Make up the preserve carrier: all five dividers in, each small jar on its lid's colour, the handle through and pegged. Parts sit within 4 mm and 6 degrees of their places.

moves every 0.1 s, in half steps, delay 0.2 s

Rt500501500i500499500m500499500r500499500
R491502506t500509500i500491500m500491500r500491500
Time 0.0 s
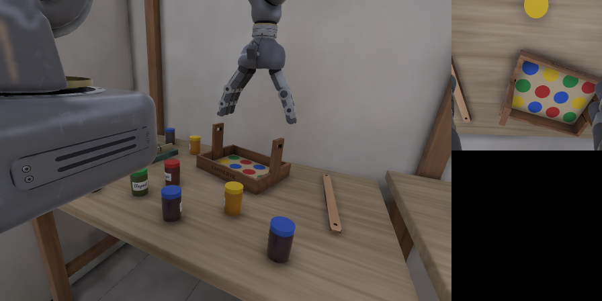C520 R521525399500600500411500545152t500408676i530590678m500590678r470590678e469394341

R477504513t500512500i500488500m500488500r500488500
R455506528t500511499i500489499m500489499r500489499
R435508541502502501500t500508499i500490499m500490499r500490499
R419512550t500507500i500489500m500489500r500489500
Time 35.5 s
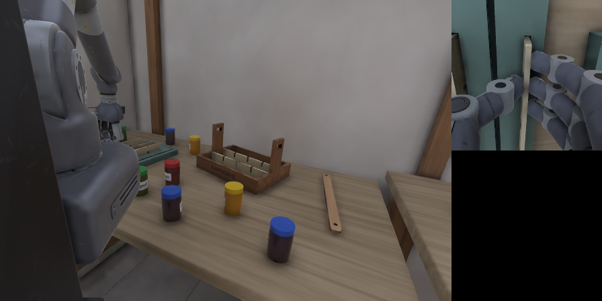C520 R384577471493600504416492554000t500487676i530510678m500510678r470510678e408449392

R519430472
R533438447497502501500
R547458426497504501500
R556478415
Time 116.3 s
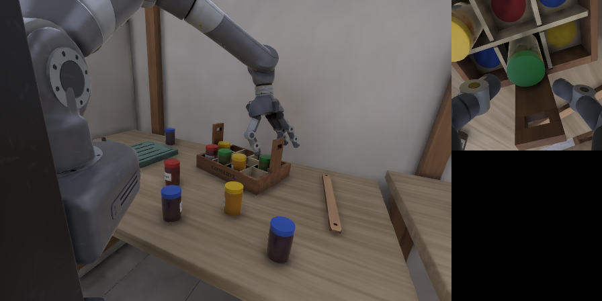C520 R538557432514598487589493545060t500457676i530608670m500541678r470606671e448453399

R497436462502480504500i500511492r500508493
R497468443502482504500i500507494
R494498422502480504500
R492514404503476502500i500503498r500502498e499452444
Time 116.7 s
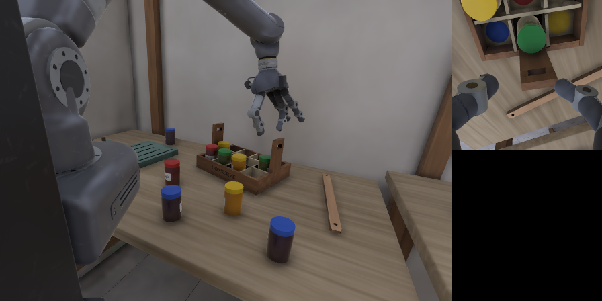C520 R537540425514599493580493559063t500456676i530623659m500542678r470622659e446438387

R491520394503476502500i500504496
R490520392502476504500i500503497
R490522392501476506500
R491522391502476504500
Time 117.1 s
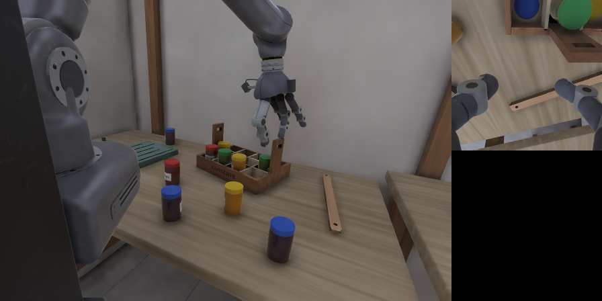C520 R535543404513599498568492573063t500456676i530624657m500542678r470624657e447427374

R492520392502474504500
R492520392501474506500
R492522392501476506500
R491522394501476506500
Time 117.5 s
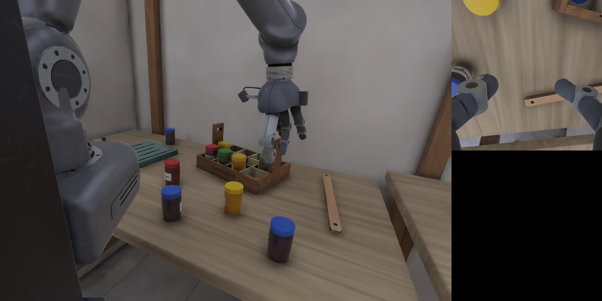C520 R533547383510599502555492583063t500456676i530625657m500542678r470625657e451418358

R490522392501476506500
R492524396501476506500
R493538416501478503500
R495550442501480503500
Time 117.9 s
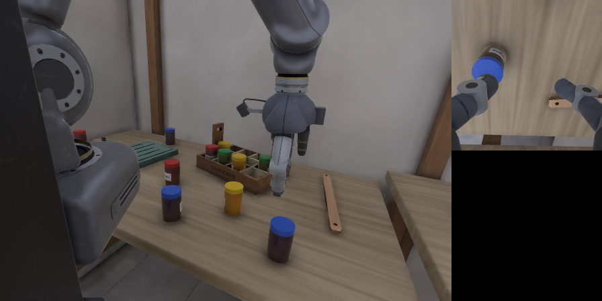C520 R531553356505600506536493593063t500456676i530625657m500542678r470625657e457415346

R498552467499484504500e546520525
R500542486499490502500
R499522497
R500506500500498500500
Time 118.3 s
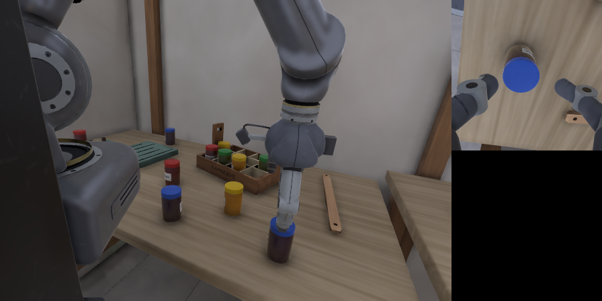C520 R530563345501600507522493597063t500456676i530625657m500542678r470625657e466417345

hold
hold
R502516497t500504500m500496500
R503532492t500505500m500495500
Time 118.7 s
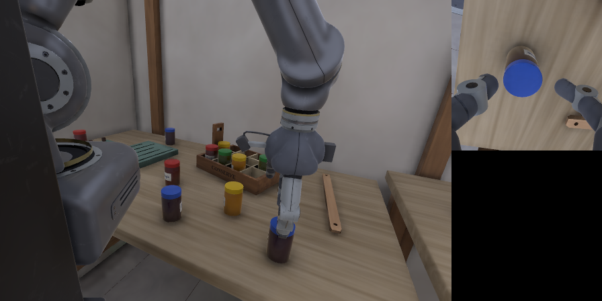C520 R530565345501600507521493598063t500456676i530625657m500542678r470625657e469418347

R503532495m500495500
R501520498t500505500m500495500
R498510499t500505500m500495500
Rt500505500m500495500
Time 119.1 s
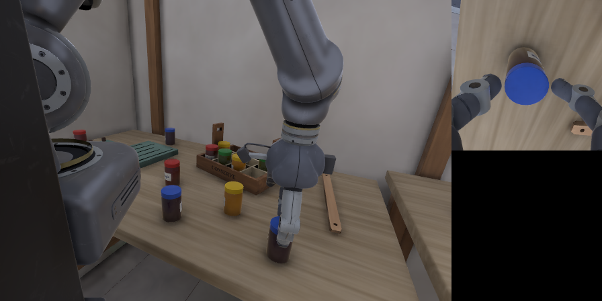C520 R531571344501600507521493598055t500460676i530625657m500538678r470625657e473421349

Rt500505500m500495500
Rt500505500m500500499
Rt500504499i500499501m500493498r500499501
Rt500513497i500494505m500478494r500495504
Rt500521493i500493506m500464487r500493506
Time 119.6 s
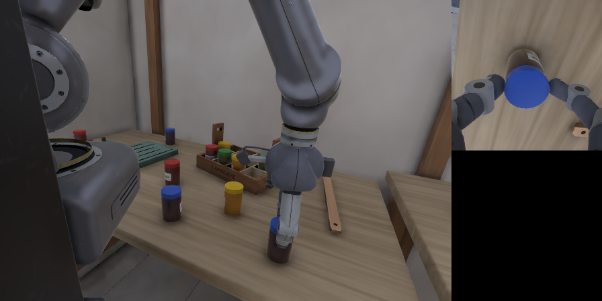C520 R531572343501600507521493598047t500464676i530625656m500534678r470625657e474421349

R502496501t500524492i500493506m500462485r500492506
R501482503t500526491i500492506m500462485r500492506
R500464507i500492506r500492506
R497444529500496500500i500492506r500492505
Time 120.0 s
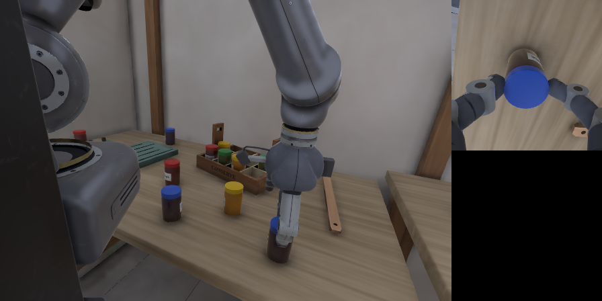C520 R531572344501600507521493598043t500465676i530619662m500532678r470618662e474421349

R495432554500492500500i500492505r500492505
R495436576499492502500i500492505r500492505
R495446590499492502500i500492505r500492505
R495454598500492500500i500492505r500492504
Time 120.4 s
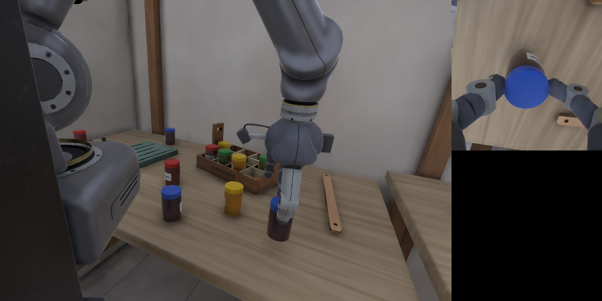C520 R530560350501600507518493598042t500466675i530610669m500532677r470609668e465417346

R493460601500492500500r500492504
R493466601500492500500i500497502r500493504
R493470601500492500500e485508533
R494472604502490501500
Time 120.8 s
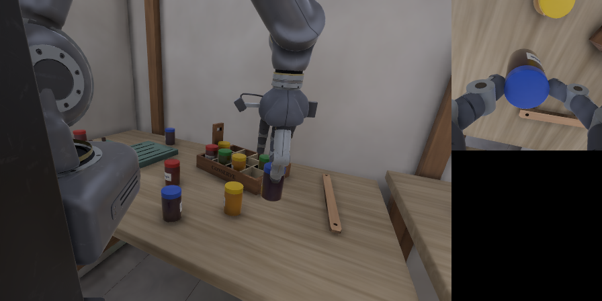C520 R529551368501600507513493599042t500466675i530601674m500532677r470600673e457415347

R493474605502490501500i500501499
R494478604502492501500
R494484604501492498500
R493496598501492498500i500498500
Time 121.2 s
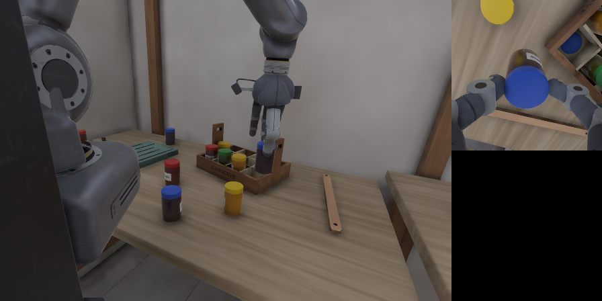C520 R528544394500600506505494600042t500466675i530600675m500532677r470595676e455418355

R495506588502492501500
R496518560502494501500i500496501
R499524531i500496502
R499516509503498499500
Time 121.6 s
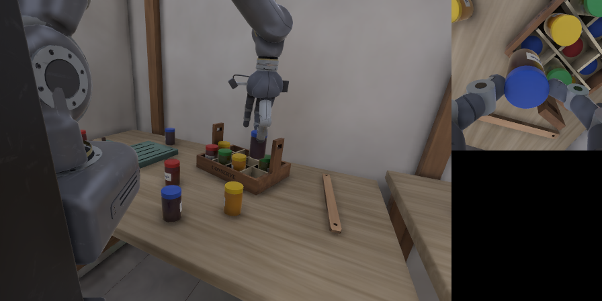C520 R526543416500600506499494600042t500466675i530598675m500532677r470595676e455423366

R500504500
hold
hold
R501518498
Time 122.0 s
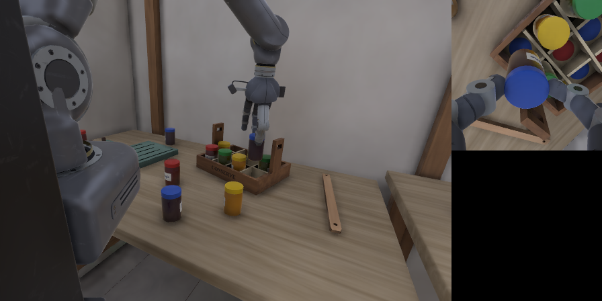C520 R526546420500600507497493600042t500466675i530595676m500532677r470595676e456425369

R502538497498500499500
R502558497496500499500e508526534
R501568498e512532539
R499566497
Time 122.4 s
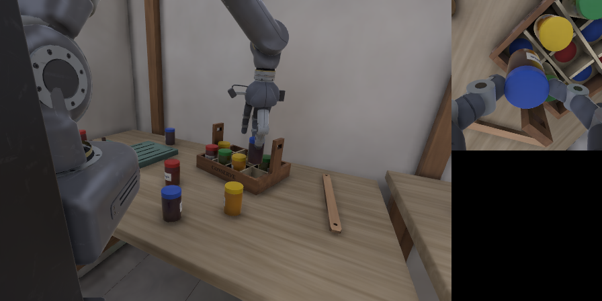C520 R526551420500600506497494600042t500466675i530594677m500532677r470595676e457427371

R501554496
R499538497
R500524500
R500512500
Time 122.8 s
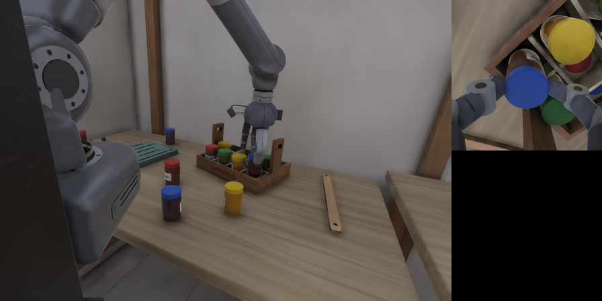C520 R526563419500600505497495600042t500466675i530594677m500532677r470595676e460433378

R498504499
hold
hold
hold
